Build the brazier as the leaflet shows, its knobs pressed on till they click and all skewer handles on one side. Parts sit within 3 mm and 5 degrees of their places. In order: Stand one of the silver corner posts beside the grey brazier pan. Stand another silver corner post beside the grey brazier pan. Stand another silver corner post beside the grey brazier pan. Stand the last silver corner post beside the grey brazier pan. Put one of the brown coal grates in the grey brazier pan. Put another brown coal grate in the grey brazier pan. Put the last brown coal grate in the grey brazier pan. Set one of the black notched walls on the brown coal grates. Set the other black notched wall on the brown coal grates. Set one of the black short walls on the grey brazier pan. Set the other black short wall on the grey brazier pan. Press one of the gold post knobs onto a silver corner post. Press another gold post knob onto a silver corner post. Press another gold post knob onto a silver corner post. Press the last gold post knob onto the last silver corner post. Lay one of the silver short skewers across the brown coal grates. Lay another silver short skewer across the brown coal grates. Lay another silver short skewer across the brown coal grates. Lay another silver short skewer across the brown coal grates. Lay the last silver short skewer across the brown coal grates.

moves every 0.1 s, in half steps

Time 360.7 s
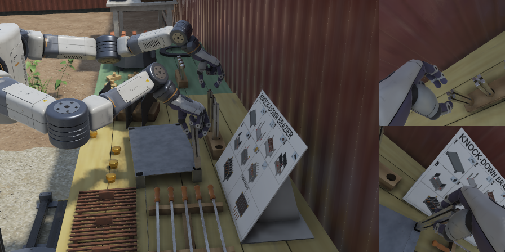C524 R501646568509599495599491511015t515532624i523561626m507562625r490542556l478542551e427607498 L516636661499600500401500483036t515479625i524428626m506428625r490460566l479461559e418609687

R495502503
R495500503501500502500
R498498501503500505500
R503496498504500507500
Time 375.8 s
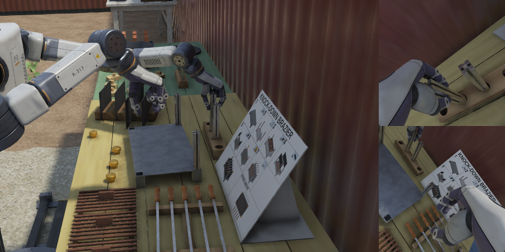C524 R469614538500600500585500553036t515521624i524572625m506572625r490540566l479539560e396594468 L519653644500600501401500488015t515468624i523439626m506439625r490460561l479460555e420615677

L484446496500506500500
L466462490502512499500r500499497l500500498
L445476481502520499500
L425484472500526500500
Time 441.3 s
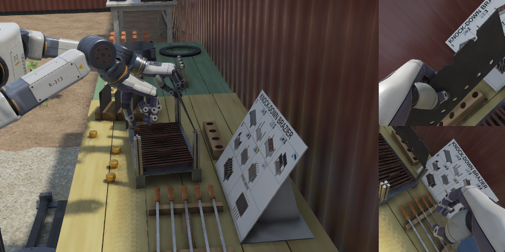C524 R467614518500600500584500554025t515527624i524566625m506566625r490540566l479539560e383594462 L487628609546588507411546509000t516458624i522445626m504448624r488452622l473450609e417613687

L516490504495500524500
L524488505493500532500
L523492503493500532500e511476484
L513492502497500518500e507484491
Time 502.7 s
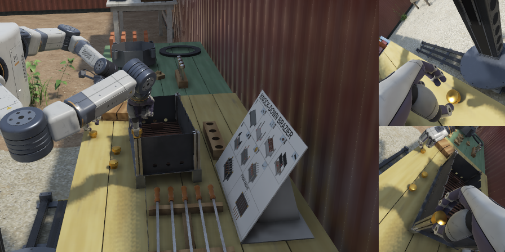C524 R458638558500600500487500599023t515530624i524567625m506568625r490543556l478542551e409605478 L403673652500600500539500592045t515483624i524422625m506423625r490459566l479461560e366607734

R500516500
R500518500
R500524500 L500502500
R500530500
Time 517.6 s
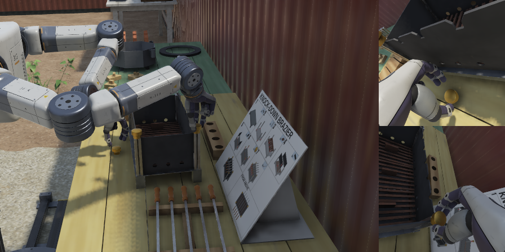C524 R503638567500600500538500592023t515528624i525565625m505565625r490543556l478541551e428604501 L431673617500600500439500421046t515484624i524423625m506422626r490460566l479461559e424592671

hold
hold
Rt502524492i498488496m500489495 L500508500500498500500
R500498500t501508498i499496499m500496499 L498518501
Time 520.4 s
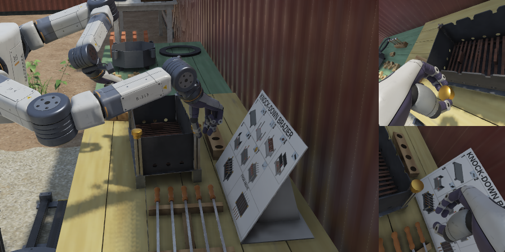C524 R508635543500600500572500569018t515531624i524563625m506564625r490540566l478539560e421601489 L435640620500600500437500423023t516474624i524435625m506437625r490459557l479460552e418568677

R516536428500536500500t500497501 L564436546500518500500l500499499e458446559
R517540430500536500500i500501500 L577454557500520500500r500499499e462478566
R517544430500536500500 L584468560500522500500e467496566
R516550428500534500500 L587480560500524500500e468504560
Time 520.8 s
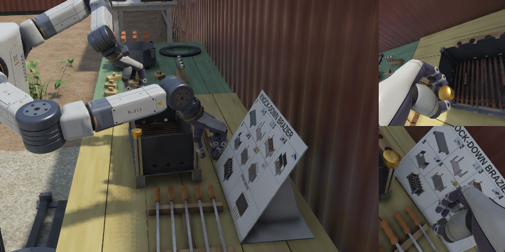C524 R511644527500600501588500548021t515529624i524565625m506564625r490540566l478540559e416603484 L451631632500600499425499433023t516474624i524435625m506437625r490458556l478459551e410561691

R516552428499534498500 L587484560500524500500r499498499l500499500e475520556
R515558431497534499500 L585490562502524499500
R516562433498534501500 L586496563502526499500
R515570435500532500500 L586504563499524498500
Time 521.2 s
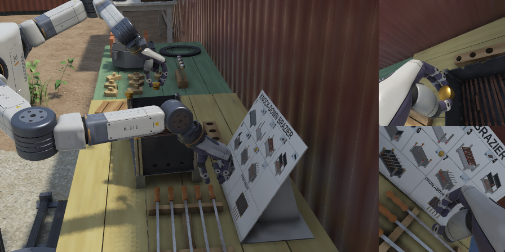C524 R514656513500600500597500525021t515529625i524565625m506564625r490540566l478540559e413606481 L469629645499600500415499448023t516474624i524435625m506437625r490457556l478458551e406565701

R513574439499530498500 L585508562499524498500
R511572452499524498500 L574512551499522498500e494520517
R509564467500516500500 L561516541502516499500
R503550482500508500500 L539520526502510499500
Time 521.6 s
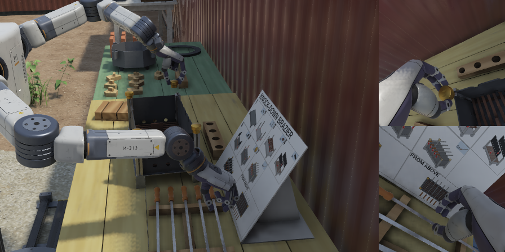C524 R516671504500600500600500509021t515529625i524565625m506564625r490540566l478540559e413611482 L484631655499600500408500460023t516474624i524435625m506437625r490457556l478458551e404570705

R501534490 L523522515499506498500
R499516498499502498500 L508512505
hold
R500500500500500500500
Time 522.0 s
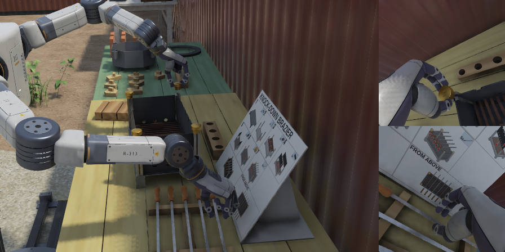C524 R516674503500600500600500508021t515529625i524565625m506564625r490540566l478540559e413613483 L486633656500600499408500462023t516474624i524435625m506437625r490457556l478458551e404572706

hold
hold
L500506500t501474491i498511496m499514493
L500510500t502471490i498513496m499516493
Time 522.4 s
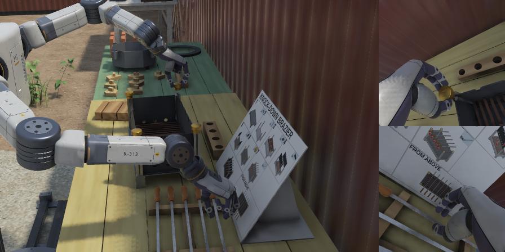C524 R516674503500600500600500508021t515529625i524565625m506564625r490540566l478540559e413613483 L486634656500600500408500462023t516474624i524435625m506437625r490457556l478458551e405572706

L500512500t502470489m499516492
L501510502
L501512502
L500512500
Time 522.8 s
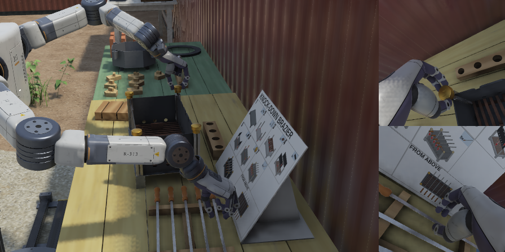C524 R516674503500600500600500508021t515529625i524565625m506564625r490540566l478540559e413613483 L486637656500600500408500462022t516474624i524435625m506437625r490457556l478458551e405574706

L500512500
L500512500
R500500500 L500516500
L500518500
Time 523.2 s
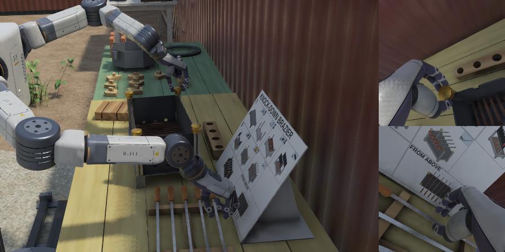C524 R516674503500600500600500508021t515529625i524565625m506564625r490540566l478540559e413613483 L486638656501600500408501462022t516474624i524435625m506437625r490457556l478458551e405575706

L500524500
L500530500
L500532500
L499528503t503470489i498514496m500515494
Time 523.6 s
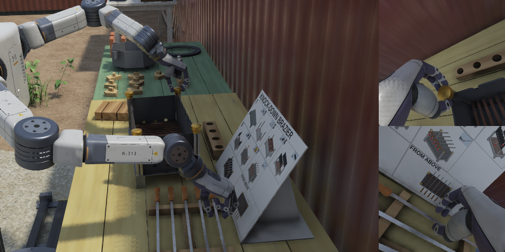C524 R516673503500600500600500508021t515529625i524565625m506564625r490540566l478540559e413613483 L486639656502600499408501461022t515474624i524435625m506437624r490457556l478458551e405575706

L499516503
L501502502e499492498
L501502502
L500502500
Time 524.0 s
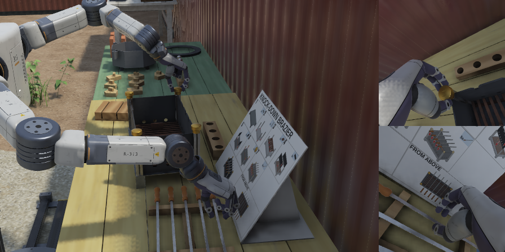C524 R516674503500600500600500508021t515529625i524565625m506564625r490540566l478540559e413613483 L486638656500600500408500462022t516474624i525436625m506437625r490457556l478458551e405574706

hold
hold
Lt502477493i498510497m499512496
L500500500t500492498i499504499m500504499
Lt500501500i500499500m500499500
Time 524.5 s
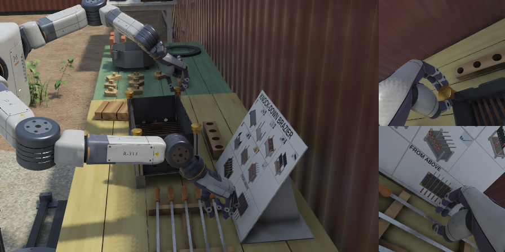C524 R516674503500600500600500508021t515529625i524565625m506564625r490540566l478540559e413613483 L486638656500600500408500462023t516474624i524435625m506437625r490457556l478458551e405574706

L500498500t500503500i500497500m500497500
L500490500t500504500i500495500m500495500
L501484497501500502500t500495499i499502499m500502499r500503510l501503509
L501478497t501486498i498508499m500507498r500503508l501503507
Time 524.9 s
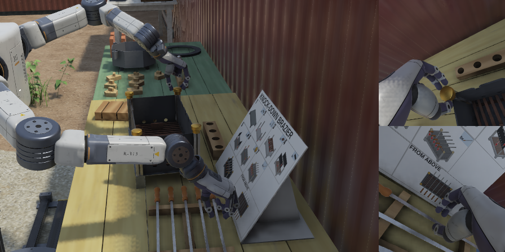C524 R516674503500600500600500508021t515529625i524565625m506564625r490540566l478540559e413613483 L486636656500600500408500461030t515477624i524432625m506433625r490458557l478459552e405573706

L501478497t501478495i498512497m500512496r500501504l501501503
Lt499498501i500503501m500504501r500500503l500500503
L500496500t499503502i501501501m500502502
Lt499505503i501500502m500501502
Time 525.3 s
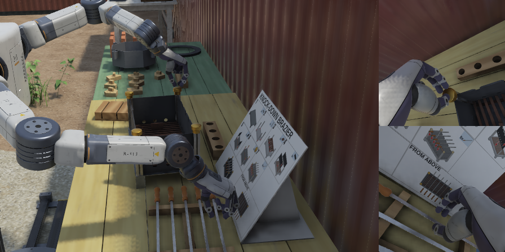C524 R516674503500600500600500508021t515529625i524565625m506564625r490540566l478540559e413613483 L486634656499600500408499462011t515466623i523439625m506441625r490460565l478461559e405572706

Lt500499501i500504500m500504500
Lt500496500i500505500m500505500
Lt500495500i500506500m500505500
L500508500t500495500i500505500m500505500
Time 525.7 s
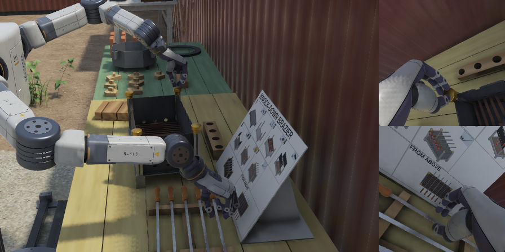C524 R516674503500600500600500508021t515529625i524565625m506564625r490540566l478540559e413613483 L486634656499600500408499462004t515464624i524444626m506447625r490460566l478461560e405572706

L500516500t500496500i500505500m500503500
L500520500t500495500i500504500
L498528501t500496499i500502499
L499536503t501488496i498506497m500505498r500500499l501500498
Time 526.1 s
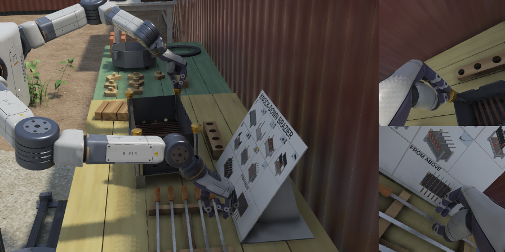C524 R516673503500600500600500508021t515529625i524565625m506564625r490540566l478540559e413613483 L486634655501600500408501462000t515461625i524448626m506450625r490460566l478461560e405573706

L501542502t502480492i497510496m499508496r500500497
L502542503t503475490i496513495m499510495l501500497
L500538504r500500497
L500518507r500500497l501500497e501496497
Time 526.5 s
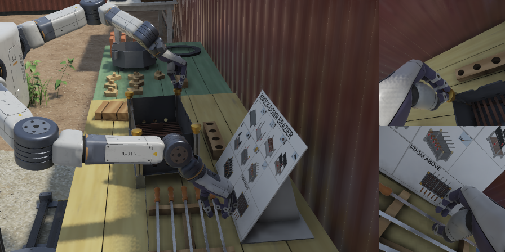C524 R516673503501600500600499508021t515529625i524565625m506564625r490540566l478540559e413613483 L486635655501600500408501462000t514460624i524447626m507453624r490460563l479461557e405574706

L501498506i497514494
L502494503t502484494i498509497m498504498r500500497l500500498
Li499507497r500499497l500500498
Lt501485494m498505497l500499498
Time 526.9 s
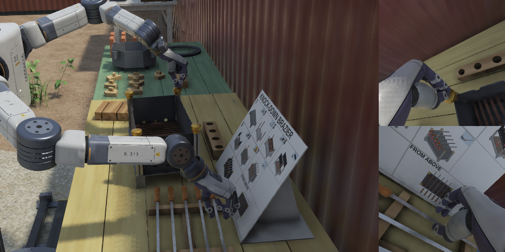C524 R517674503500600500600500508021t515529625i524565625m506564625r490540566l478540559e413613483 L486634656499600500408499462000t516457624i523450626m506452624r490460559l479461554e405572705

Lt501485494
Lt502481492i497509496m500508496r500499499l500499499
Lt502479490i497510495m500508495r500499499l500499499
L500502500t502480491i497510496r500499498l500499499
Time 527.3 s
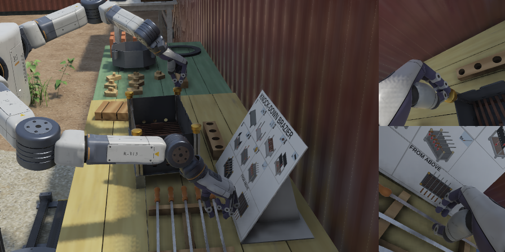C524 R516674503500600500600500508021t515529625i524565625m506564625r490540566l478540559e413613483 L486634656499600500408499462000t516457624i524451625m508452624r490458558l478459553e405572705

L498506501t501486494i498507497m498505497l500499498
L498514501t500492497i498503499m498502500r500499498
L500518500t499499499i499500500m498498501
L500524500t500495498i499502499m499501500r500500501l501500501
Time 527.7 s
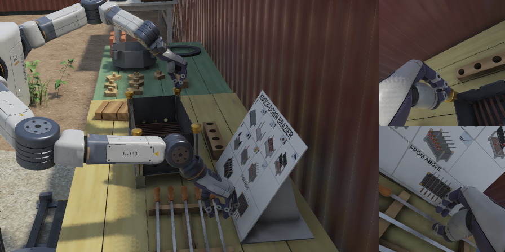C524 R516674503500600500600500508021t515529625i524565625m506564625r490540566l478540559e413613483 L486634656500600500408500462000t516457624i524450625m506451625r490457556l478458551e405573706

L501532502501502502500t501487494i498507497m499505497r500500502l501501502
L499540503t502480491i497510496m499509495
L499548503t502479491i496511495r499500500l500500499
L500552504r499499499l500499499
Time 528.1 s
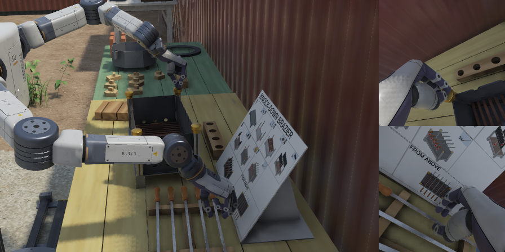C524 R516673503501600500600499508021t515529625i524565625m506564625r490540566l478540559e413613483 L486635655502600500407502463000t515453622i525450625m504455622r490458558l479459552e405574706

hold
L499546510t502485493r500499499
L497520511
L496494509e496488500
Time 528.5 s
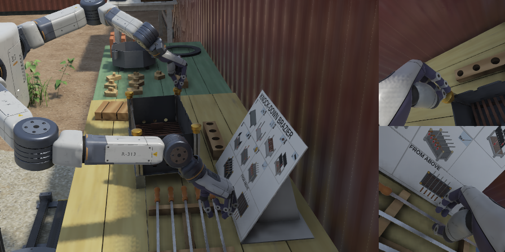C524 R516673503501600500600499508021t515529625i524565625m506564625r490540566l478540559e413613483 L486635655502600500407502463000t515451621i524449625m504455622r490457557l478458551e405574706

L500490507e498484497
hold
hold
Ll500500499
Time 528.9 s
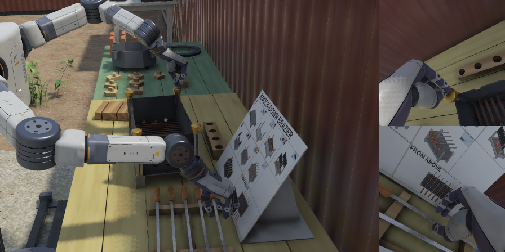C524 R516674503500600500600500508021t515529625i524565625m506564625r490540566l478540559e413613483 L486633656499600500407500462000t515451621i524449625m504455622r490457556l478458551e405572706

L500502500
L500510500
L500516500
L500520500t502493497i498508497m502501499r500499498l500499499
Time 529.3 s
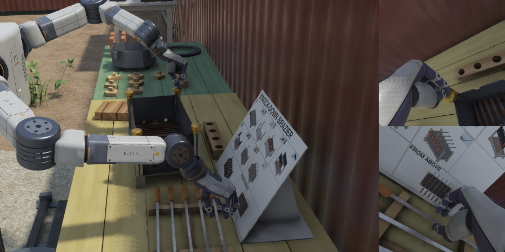C524 R516674503500600500600500508021t515529625i524565625m506564625r490540566l478540559e413613483 L486634656500600500407500462000t515451622i524449625m504455622r490457556l478458551e405572706

L500530500t500502500i500503499m502497501l500499498
L498538501t500504501i500501500m502497502r500500499l501500500
L498546501t499503500m500497502r500502503l501502503
L497554502t499499499i499502499m500498501r500502504l501502504
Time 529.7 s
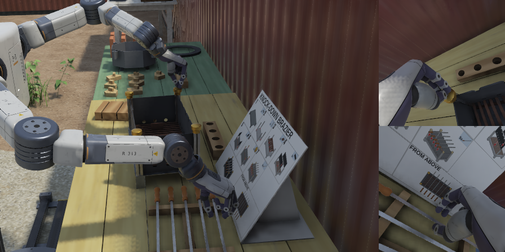C524 R516673503500600500600500508021t515529625i524565625m506564625r490540566l478540559e413613483 L486635655502600500407502462000t516454622i525450625m506454622r490456555l478458550e405573706

L498560504t500491496i497508496m500502499
L498560504t501484493i496512495m500505497r500500501
L497554502r500499499l500499499
L497524502t502484494r500499498
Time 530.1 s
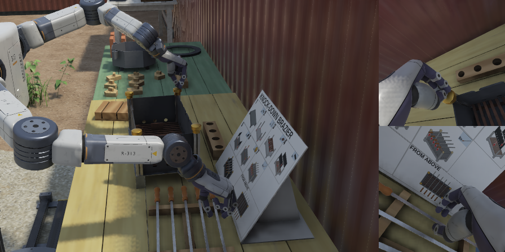C524 R516673503501600500600499508021t515529625i524565625m506564625r490540566l478540559e413613483 L486635655504600500408503462000t516452621i525449625m506455622r490458558l478459553e405574706

L495496503e498486497
L497490502r500500498l500500499
L497490499i495512495
hold
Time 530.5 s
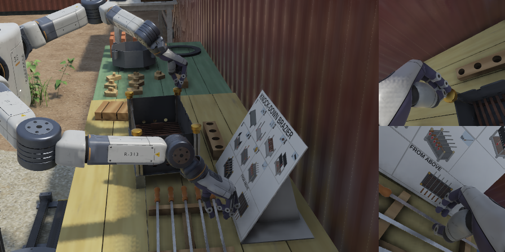C524 R517674503500600500600500508021t515529625i524565625m506564625r490540566l478540559e413613483 L486634656499600500407500462000t516451622i525449626m506454622r490457556l478459551e405572706

hold
hold
hold
hold
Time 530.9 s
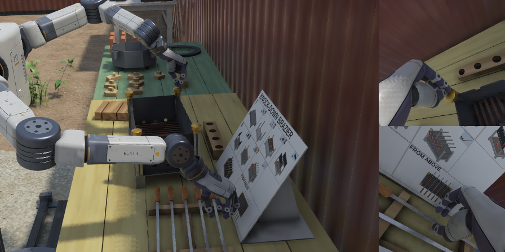C524 R516674503500600500600500508021t515529625i524565625m506564625r490540566l478540559e413613483 L486634656499600500407500462000t516451622i524448626m506454622r490457556l478459551e405572706

hold
L500500500t500492495i498509496m499502499r500499498l500499499
Lt499501499i499505499m499498502l500499498
Lt498505500i500502499m500496502r500499500l500499500
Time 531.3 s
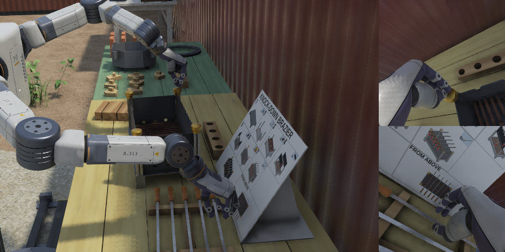C524 R516674503500600500600500508021t515529625i524565625m506564625r490540566l478540559e413613483 L486633656499600500407500462000t516452621i525449626m505454623r490457555l477458550e405572706

R500510500 Lr500501502l501501502
R498520501t500503500i500498500m500497500 Lm500496502r500502504l501502504
R498526501t500504499i500499500m500498499 Lr500502504
R500526500t500502500m500499500 Lt499502500i500499500
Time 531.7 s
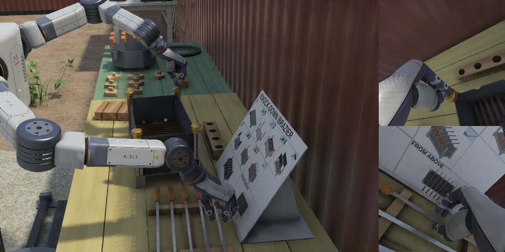C524 R516676503500600500600500508019t515530625i524564625m506563625r490540566l478540559e413614483 L486633656499600500407500462000t516455622i525450626m505454623r490458558l478459552e405572706

R500518500t500503500i500499500m500499500 Lr500500502l501500502
R500508500t500499500
Rt500502500i500498500 Lm499495503
Rt500499500 Lt498503501i501499501
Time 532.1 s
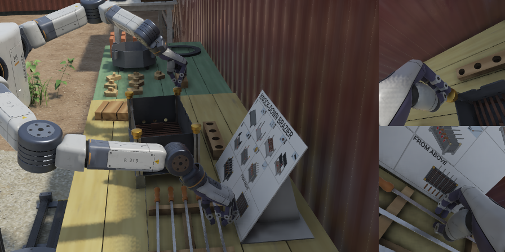C524 R516679503500600500600500508015t515532624i524562625m506562625r490540566l478540559e413615484 L486633656499600500407500462000t516455621i525450626m505454623r490458560l479460555e405572706

Lt498503500
hold
Rt500502500i500498500m500498500
Rt500505500i500496500m500495500 Lt499500500i499501500
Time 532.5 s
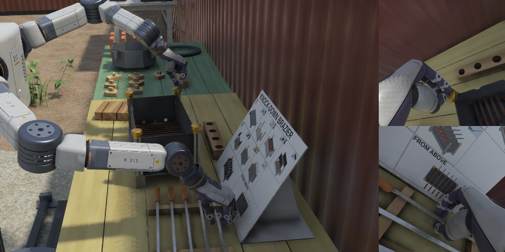C524 R516679503500600500600500508013t515533624i524561625m506561625r490540566l478540559e413615484 L486634656499600500407500462000t514458621i526449626m504449626r490458560l479460555e405572706

Ri500496500 Lt500491497i498505498m499504498
Rt500505500i500495500m500495500 Lt501483493i496509496m499509495r500500499l500500499
Rt500504500i500495500m500495500 Li497509496r500499497l500500498
Rt500501500i500495500m500497500 Lt501495498i499503499m502503499
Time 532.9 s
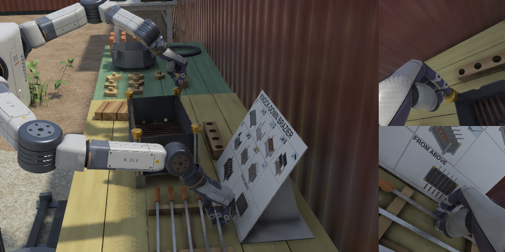C524 R516679503500600500600500508005t515536625i524556626m506556626r490540566l478540559e413615484 L486634656499600500407500462000t514452619i525452625m502452624r490458559l479460553e405572706

Rt500503499i499499499m500499499 Lt500505502i500499501m502498501l500499498
Rt501508497i499498499m500498498r500500498l501500499 Lt499506502i500498501r499500498
Rt501510497r500500497l501500497 Lr499500500l501500500
Ri499497499m500496499 Lr500501502l501501501
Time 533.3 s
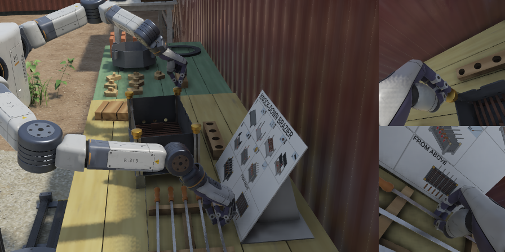C524 R516679503500600500600500508004t515538624i524556626m507556625r490540564l479540558e413615484 L486634656499600500407500462000t514455621i525449626m504450625r490458557l478459552e405572706

Rt500507498i499496498r500500497 Lt499503501l501501502
Rm499495498r500500497l500500498 Li499501500r500501502
Rl500500498
Ri500496499r500500497l500501498 Lr500500501l500500501
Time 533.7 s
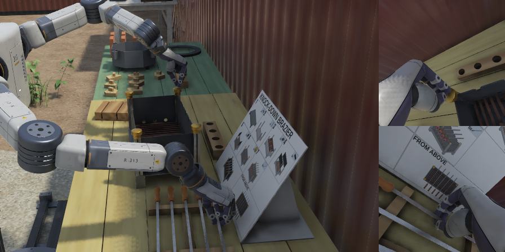C524 R516679503500600500600500508003t515537624i523556625m506555625r490540561l479540555e413615484 L486634656499600500407500462000t514455621i524450626m504450625r490459560l479460554e405572706

hold
Rr500501498l500501498
R500494500 L498492501
R500482500e500488496 L496484505500502500500
R500462500r500501499e499478491 L485474514500508500500
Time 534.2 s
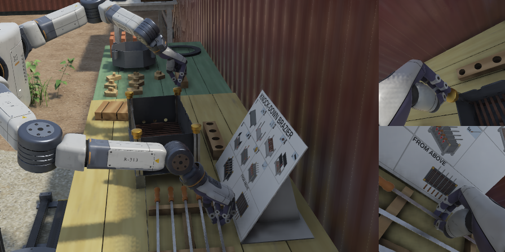C524 R516678503500600500600500508003t515537624i524556625m506555625r490541559l478541553e413614483 L485632656499600500407500463000t514455621i524450626m504450625r490458560l479460555e404571706

R500442500 L470470524500516500500
R499418503 L457470537499524498500
R498398501 L447472548499530498500
R492390507500498500500 L441472553500532500500
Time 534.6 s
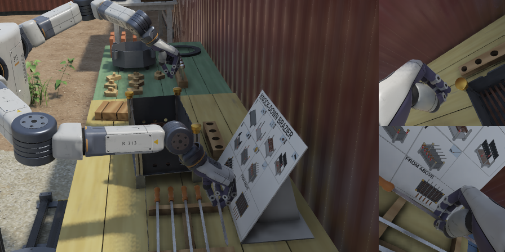C524 R516662503500600500600500508003t515537624i524556625m506555625r490541558l478541553e412608481 L477626663500600500402500478000t514455621i524450626m504450625r490458560l479460555e393571717

R479392512500494500500 L438476553498534501500
R462404527500486500500e479462475 L438476553498534501500e414512555
R447418540501478502500 L438476553500534500500
R435434555501470502500 L438474553500534500500
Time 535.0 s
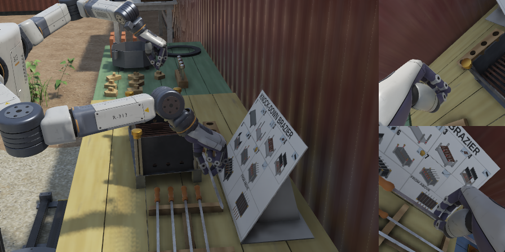C524 R511644507501600500599499515003t515537624i524556625m506555625r490541558l478541553e408601476 L466621673500600500400500500000t514456621i524450626m504450625r490458560l479460555e375574729

R433446563500468500500 L440474552500534500500
R432460570500466500500 L447472548500530500500
R436468572501464502500 L456478540501526502500
R438476576501464502500 L468482528499520503500
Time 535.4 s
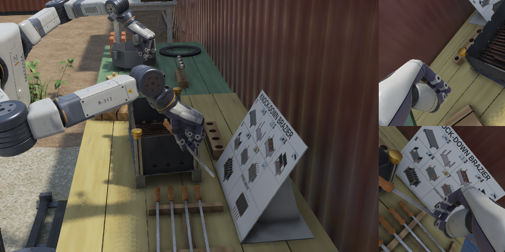C524 R495632523501600500591499541003t515537624i524556625m506555625r490541558l478541553e403599472 L453615684501600500403501525000t514456621i524450626m504450625r490458560l479460555e360579735

R443480577501464502500 L481488518499512503500
R447484580501464502500 L490494511500506500500
R447486584501462502500e511494507
R450490585501464502500 Li500501500
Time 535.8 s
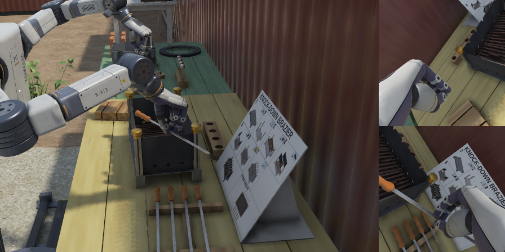C524 R483628539500600500577500563003t515537624i524556625m506555625r490541558l478541553e403598472 L450614687501600500405501530000t514456621i524450626m504450625r490458560l479460555e357580736

R455492585500464500500 L500500500
R458498587501464502500
R462498590501462502500
R465500590500464500500
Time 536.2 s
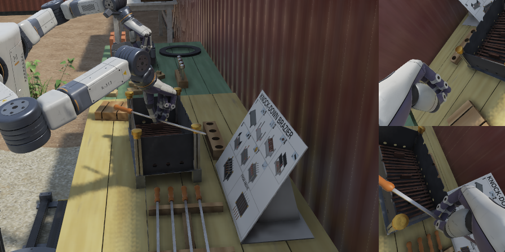C524 R474627558500600500558500582003t515537624i524556625m506555625r490541558l478541553e410599477 L450613687500600500405500530000t514456621i524450626m504450625r490458560l479460555e357580736

R466502592500464500500e541504538
R470504594501464502500e545504545
R476506593501464502500e548506553
R478510597500464500500e551510563
